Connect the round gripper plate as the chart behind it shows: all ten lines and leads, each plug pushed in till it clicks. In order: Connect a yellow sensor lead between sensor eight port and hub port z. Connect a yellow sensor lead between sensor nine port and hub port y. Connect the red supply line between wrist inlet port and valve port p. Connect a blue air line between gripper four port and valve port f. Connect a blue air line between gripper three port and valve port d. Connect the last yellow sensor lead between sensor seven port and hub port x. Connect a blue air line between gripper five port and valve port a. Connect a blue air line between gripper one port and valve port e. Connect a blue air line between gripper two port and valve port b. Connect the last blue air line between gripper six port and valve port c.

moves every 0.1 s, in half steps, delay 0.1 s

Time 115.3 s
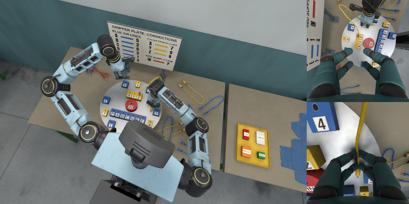C565 R520761364500600500595500469000t519495632i519506632m481510631r481493631e573712308 L477695377526596502496503400023t519520631i519481631m481480631r481519631e404678343

R495506511500510500500
R492506519500514500500
R489506527500518500500
R488506528500520500500
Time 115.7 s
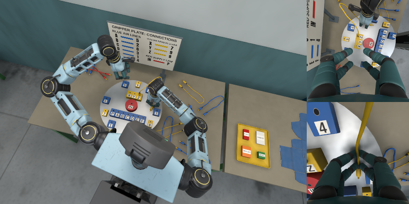C565 R519761367500600500593500463000t519495632i519506632m481510632r481493631e569711309 L477695377526596502496503400023t519520631i519481631m481480631r481519631e404678343

R489506524502518501500
R492506519502516501500
R495506511
hold
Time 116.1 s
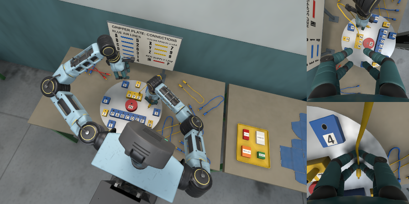C565 R518761371500600500589500454000t519495632i519506632m481510632r481493631e564709311 L477695377526597502496503400023t519520631i519481631m481480631r481519631e404678343

hold
hold
hold
R501506498500500500500
Rt500505497i500490495m500491496r500508496
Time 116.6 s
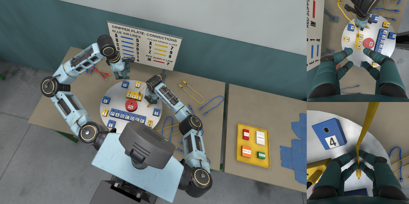C565 R517761371500600500588500453000t519495632i519506632m481510632r481493631e564709311 L477695377526596502496503400023t519520631i519481631m481480631r481519631e404678343

R501504498t500497499i500500498m500498498r500500498
R501502498t500489499i500510499m500506499r500490499
R501500498t500487500i500513500m500509500r500487500
R501496498t500488500i500513500m500510500r500487500
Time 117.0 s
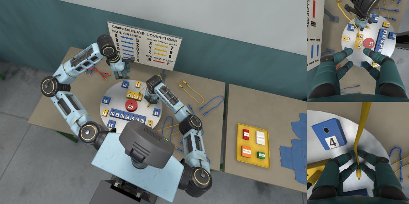C565 R517762372500600500588500453009t519487631i519512631m481514631r481487631e564709311 L477695377526596502496503400023t519520631i519481631m481480631r481519631e404678343

Rt500491500i500511500m500507500r500493500
R501492496t500496500i500506500m500503500r500497500
R500490493t500500501i500501500
R498488489t500502500
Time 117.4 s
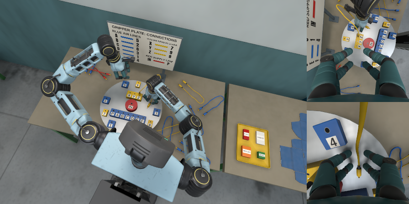C565 R517761371500600500588500453026t519479631i519521631m481520631r481480631e564709311 L477695377526596502496503400023t519520631i519481631m481480631r481519631e404678343

R496490485
R494492484m500499500e506496502
R494494484
R496496488
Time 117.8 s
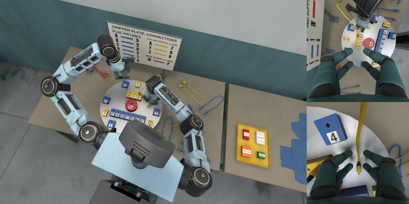C565 R516759369500600500588500453023t519481631i519520631m481520631r481480631e566709311 L477695377526596502496503400023t519520631i519481631m481480631r481519631e404678343

R498498492
hold
hold
hold
R500508493
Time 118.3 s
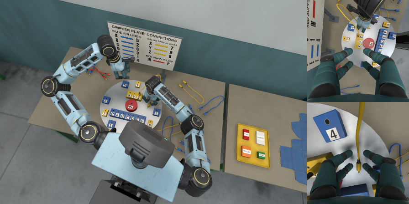C565 R516759368500600500588500453023t519481631i519520631m481519631r481480631e566709311 L477695377526596502496503400023t519520631i519481631m481480631r481519631e404678343

R500518490
R500522490
R499518494
R499512497
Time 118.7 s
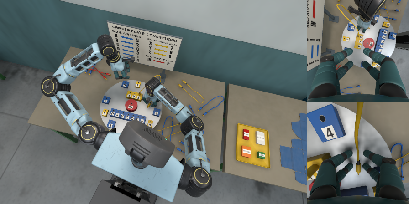C565 R516762368500600500588500453023t519481631i519520631m481519631r481480631e566710310 L477695377526596502496503400023t519520631i519481631m481480631r481519631e404678343

hold
Rt500499501
Rm500500501r500500501
hold
R501512496500500500500t500504501i500496501m500496501r500504501
Rt500504500i500496500
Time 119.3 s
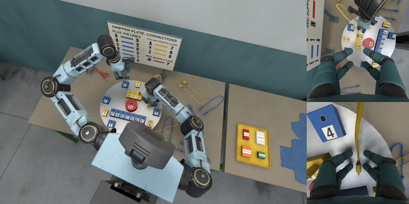C565 R515762368500600500588500453022t519481631i519520631m481520631r481481631e566710310 L477695377526596502496503400023t519520631i519481631m481480631r481519631e404678343

Rt500505500i500495500m500495500r500505500
Rt500506500i500495500m500494500r500506500
Rt500505500i500495500
Rt500505500i500495500m500494500
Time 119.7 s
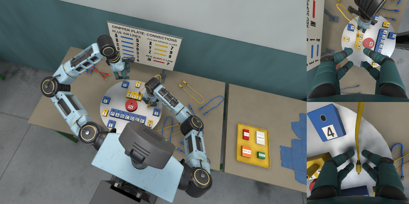C565 R515761367500600500588500453011t519487631i519515631m481518631r481484631e566710310 L477695377526596502496503400023t519520631i519481631m481480631r481519631e404678343

Rt500505500i500495500m500494500r500506500
Rt500505500i500495500
Rt500505500i500495500m500494500r500506500
Rt500506500i500495500m500499500r500500499
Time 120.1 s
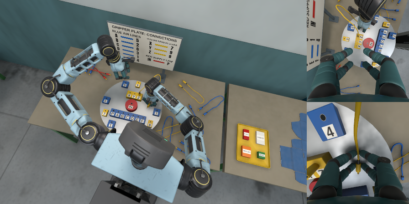C565 R515761367500600500588500453002t519492631i519510631m481515632r481488632e566710310 L477695377526596502496503400023t519520631i519481631m481480631r481519631e404678343

Rt500506499i500494499r500500499
Rt500507499i500493499m500499499
Rt500507497i500490496m500490496r500510497
Rt500515492i500478488m500477489r500523490
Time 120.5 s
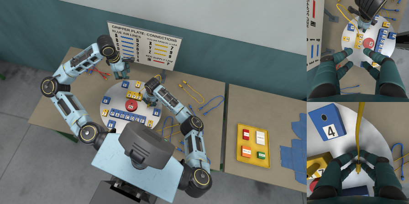C565 R515761367500600501588500453000t519494632i519510632m481515632r481487631e566710310 L477695377526596502496503400023t519520631i519481631m481480631r481519631e404678343

Rt500523486i500467478m500466481r500533481
Rt500524484i500465476m500465478r500534478
Rt500523486m500465479
Ri500468478m500466479
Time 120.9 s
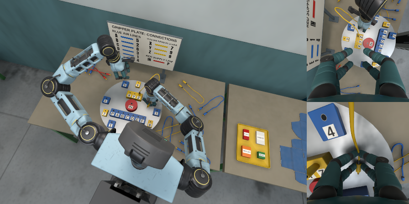C565 R515762367500600500588500453000t519495631i519507630m481513631r481490631e566710310 L477695377526596502496503400023t519520631i519481631m481480631r481519631e404678343

hold
hold
hold
hold
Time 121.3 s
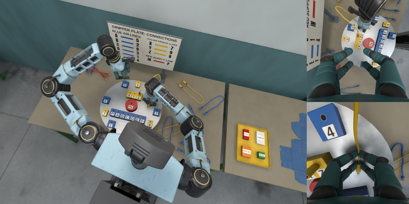C565 R515762367500600500588500453000t518495631i519507630m481513631r481490631e566710310 L477695377526596502496503400023t519520631i519481631m481480631r481519631e404678343

R504500498
R505488496501496498500
R503474495504492498500
R503460492507486497500
R503452488511480495500
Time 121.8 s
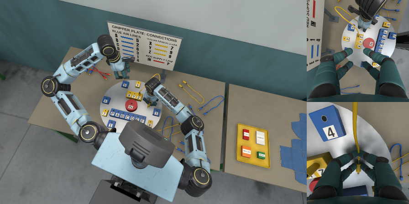C565 R516759368501600501590500455000t518495631i519507630m481513631r481490631e567709310 L478695377526597502496503400023t519520631i519481631m481480631r481519631e404678343

R506450485516472494500
R507452483519466494500
R508456481522460493500
R506462480523458494500e546486493
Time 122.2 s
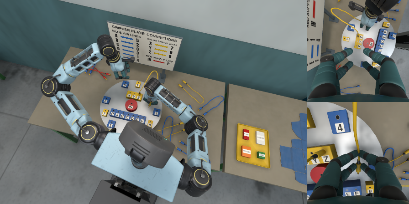C565 R516751365503599512596500472000t518495631i519507630m481513631r481490631e574707310 L477695377526596502496503400023t519520631i519481631m481480631r481519631e404678343

R506468477527456496500
R505472475529454496500
R506472473533454498500
R507476471533454501500
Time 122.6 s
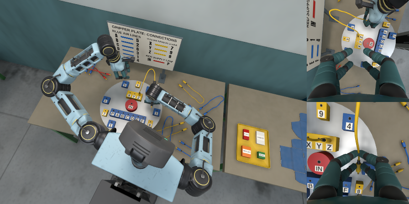C565 R517745362500596529600500499000t518495631i519507630m481513631r481490631e583706307 L477695377526596502496503400023t519520631i519481631m481480631r481519631e404678343

R507478471534452504500
R509482470534452506500
R509482470535450509500e576506448
R510484468534450514500e578508439
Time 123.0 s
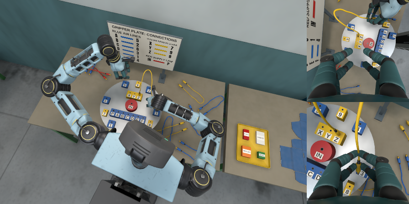C565 R518741358487587548596499528000t519495631i519507630m481513631r481490631e596707300 L477695377526596502496503400023t519520631i519481631m481480631r481519631e404678343

R511484469533450515500e576510431
R513486467534450518500e577514419
R513486467533450522500e572512411
R511490466532452524500e567506408
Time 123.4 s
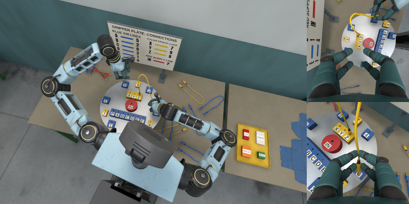C565 R519738353463573557583499555000t519496631i519507630m481513631r481491631e609709287 L477695377526596502496503400023t519520631i519481631m481480631r481519631e404678343

R511492466530454527500e557502408
R511494466529454529500
R509494465529456532500
R509498465527460535500r500532479
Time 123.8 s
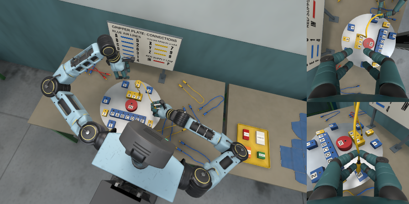C565 R520736347437555554564498577000t519496630i519507631m481513631r481491631e618709272 L477695377526596502496503400023t519520631i519481631m481480631r481519631e404678343

R506500466526464537500
R504504466525472539500
R499510466523480540500
R493518464522484539500
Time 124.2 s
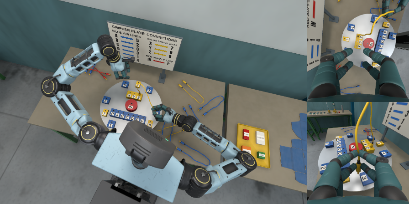C565 R520736340417532545547497588000t519496631i519507631m481513631r481491631e621711261 L478695377526596502496503400023t519520631i519481631m481480631r481519631e404678343

R491524460520486538500
R491528463516490533500
R494532469511494527500
R494532477508496517500
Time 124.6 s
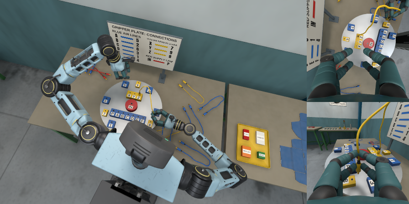C565 R519739334409509541541496591000t519496631i519507631m481513631r481491631e613728249 L478695377526596502496503400023t519520631i519481631m481480631r481519631e404678343

R495530482505496511500
R496520488
hold
hold
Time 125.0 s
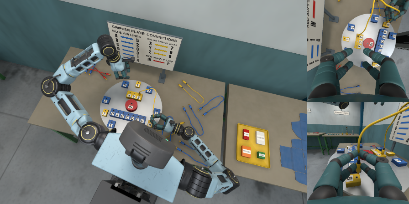C565 R518744331408502539539496592000t519496631i519507631m481513631r481491631e609732246 L478695377526597502496503400023t519520631i519481631m481480631r481519631e404678343

hold
hold
R501500498
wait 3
R503510495501500503500
R504518493
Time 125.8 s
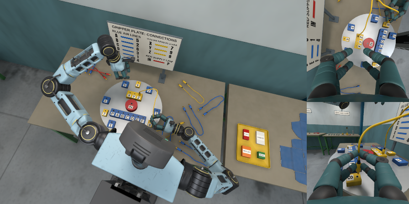C565 R518744331408502539539496592000t519496630i519507631m481513631r481491631e609732246 L478695377526597502496503400023t519520631i519481631m481480631r481519631e404678343

R502522494501500503500
R497518498
R493512500
R492508502
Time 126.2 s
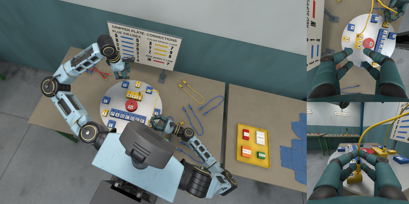C565 R518748331408500539539496592000t519496630i519507631m481513631r481491631e607734245 L478695377526597502496503400023t519520631i519481631m481480631r481519631e404678343

R496506499
R498506499
R501508498
R501510498
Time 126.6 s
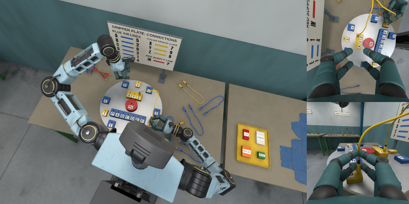C565 R517749331408500539539496592000t519496630i519507631m481513631r481491631e606735245 L478695377526597502496503400023t519520631i519481631m481480631r481519631e404678343

R501510498
hold
hold
hold
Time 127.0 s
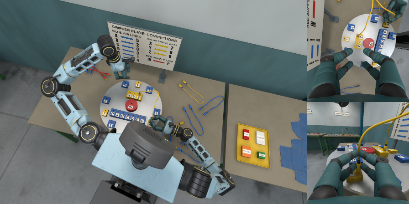C565 R517750331408500539539496592000t519496630i519507631m481513631r481491631e606735245 L478695377526597502496503400023t519520631i519481631m481480631r481519631e404678343

R501510498
R501514498
R501518498
R500518500
R500514500
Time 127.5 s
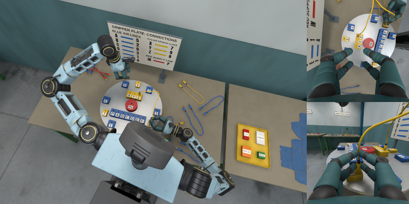C565 R517751331408500539539496592000t519496630i519507631m481513631r481491631e605736245 L478695377526597502496503400023t519520631i519481631m481480631r481519631e404678343

hold
hold
R500508500t499521487i500468478 L502496504500502500500
R500506500t499514491i500477485m500474486r500524486 L504494508502504501500
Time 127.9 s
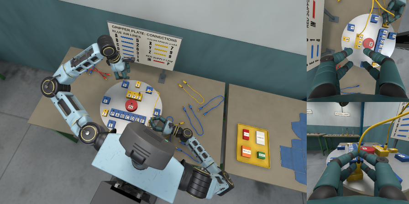C565 R517751331408500539539496592000t519496630i519507631m481513631r481491631e605736245 L478695377526597502496503400023t519520631i519481631m481480631r481519631e404678344

R500504500t499499498i500494496m500490496r500507496 L512492515503506502500
Rt500489500i500508500m500502500r500494500 L516492523502508504500
R498502499t500488501i500510501m500504500r500493500 L526496532503514507500
R499500497t500488501i500511501m500504500r500493500 L533504540503518509500
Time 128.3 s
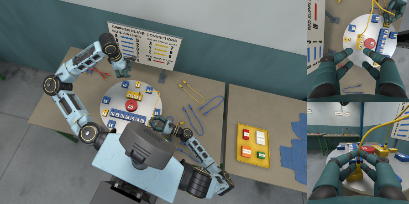C565 R517752331408500539539496592004t519490630i519510630m481514631r481487631e605736245 L480694380525597502492504400023t519520631i519481631m481480631r481519631e409677347

R509496494t500495501m500504501 L538512540505520511500e552488533
R521496487i500502500m500501500r500499500 L537518535502520511500e549490528
R538494480t500501500 L531520526502516511500
R551488474e526470469 L524520519502512508500
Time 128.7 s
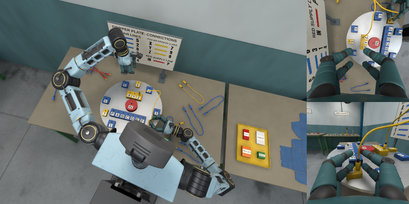C565 R519751330408501539539496592020t519482631i519518631m481517631r481482631e607735242 L486697387518598500480504402023t519520631i519481631m481480631r481519631e418676352

R570472468t500501500i500499500 L517518514501508506500
R584454465500498500500e538446451 L515518513501508506500
R586436481495488489500e545436477 L517518511501508506500
R577426504490476479500e547436520 L517520511501508506500
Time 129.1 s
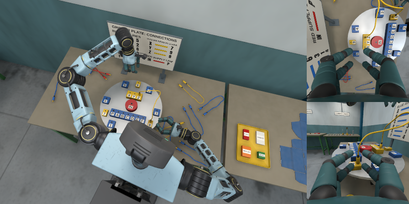C565 R532746325408502539539497592018t519483631i519517631m481517631r481483631e614725235 L489700390514599499474503404023t519520631i519481631m481480631r481519631e422676354

R565434532486464467500 L517522514498508506500
R556452550486456457500 L517524514498508506500
R549466560489452449500 L515524513498508506500
R546476560491450446500 L512520508501506506500
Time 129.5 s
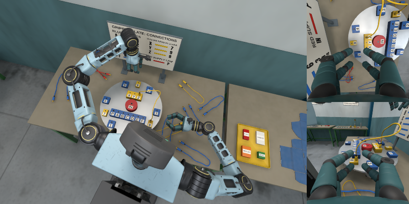C565 R544736330404523517517498599017t519483631i519517631m481517631r481483631e619718251 L492704393510599498469501405023t519520631i519481631m481480631r481519631e426676356

R544480556495452443500 L507512504501504503500
R546484550499452441500
R548488540502454441500e478438618
R551492532505456443500e479432599 L498498496
